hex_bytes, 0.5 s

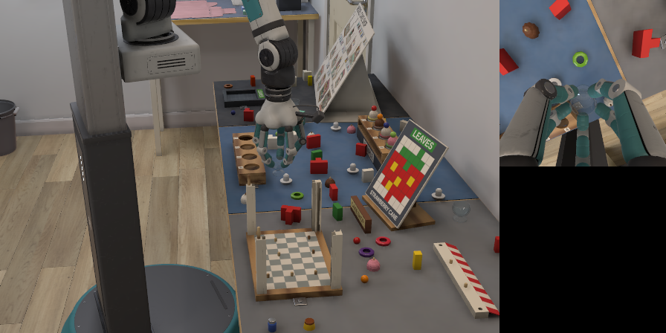R 52 659 1466, 0 100 -1, -99 0 -17, 34, tips 0 -24 146, 24 -8 146, 15 21 146, -15 21 147, -24 -8 146. Base. Camera 756, -1 42 91, 100 3 0

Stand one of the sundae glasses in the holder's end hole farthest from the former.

3A4A307C0800800800E03800800800800800800800800800800800800800800800800800800
